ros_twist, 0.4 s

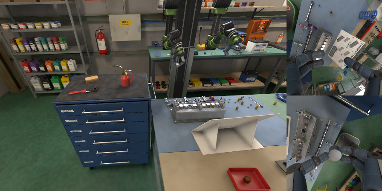R 401 -199 369, 0 0 -100, -86 -51 0, 22, tips 0 -20 129, 12 20 130, -12 19 131. L 505 184 464, 43 -5 -90, 83 41 38, 44, tips 0 31 129, 12 -30 131, -12 -30 131. Base. Camera 1477 -542 802, -83 4 -56, 6 100 -2

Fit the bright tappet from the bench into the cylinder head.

right_twist: {linear: {x: -0.001, y: 0.000, z: 0.000}, angular: {x: 0.00, y: 0.00, z: 0.00}}
right_gripper: {position: 0.008}
right_thumb: {thumb_x: 0.000, thumb_y: 0.000, thumb_z: 0.000}
right_index: {index_x: 0.000, index_y: 0.000, index_z: 0.000}
right_middle: {middle_x: 0.000, middle_y: 0.000, middle_z: 0.000}
left_twist: {linear: {x: -0.001, y: 0.001, z: 0.000}, angular: {x: 0.00, y: 0.00, z: 0.00}}
left_gripper: {position: 0.044}
left_thumb: {thumb_x: 0.000, thumb_y: 0.000, thumb_z: 0.000}
left_index: {index_x: 0.000, index_y: 0.000, index_z: 0.000}
left_middle: {middle_x: 0.000, middle_y: 0.000, middle_z: 0.000}
cmd_vel: {linear: {x: 0.211, y: 0.070}, angular: {z: 0.000}}
